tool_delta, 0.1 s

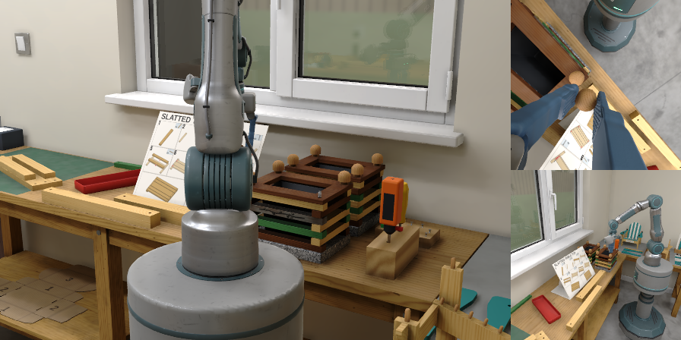R -57 396 1620, 1 100 -1, -100 1 2, 30. Base. Camera 647, 0 27 96, 100 0 0

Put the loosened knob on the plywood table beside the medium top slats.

R481534528499499536489
